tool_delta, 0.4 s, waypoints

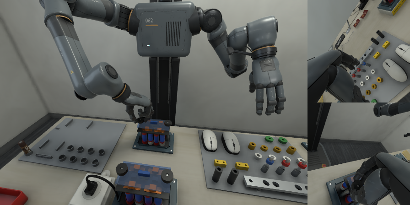R -59 333 428, 0 100 1, 90 0 44, 19, tips 17 27 123, 25 63 124, 6 64 124, -13 40 59. L 355 245 411, 28 96 10, 21 -16 96, 96, tips 17 13 122, 29 -106 123, 6 -107 125, -18 -107 121. Base. Camera 1190, -1 52 85, 100 2 0

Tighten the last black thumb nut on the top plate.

R499501500501499606486t502515496i499493498m500491496r500502497 L500500500500500500500 B500500500
